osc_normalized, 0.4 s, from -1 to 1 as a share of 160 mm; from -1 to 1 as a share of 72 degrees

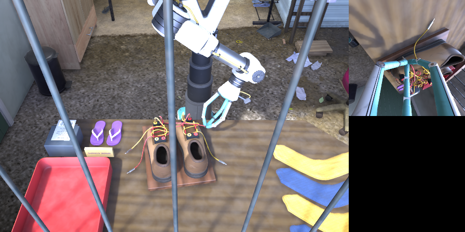R 465 -66 887, 22 -52 -83, 59 -61 53, 0, tips 0 -3 199, 5 4 200, -7 4 200. Base. Camera 1298 -304 1835, -69 8 -72, 14 99 -2

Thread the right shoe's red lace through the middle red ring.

[-0.006, 0.052, 0.017, 0.219, -0.013, -0.136, 1.00, 0.000, 0.000, 0.000, 0.001, 0.007, 0.002, 0.000, 0.000, 0.000, 0.000, 0.000, 0.000]
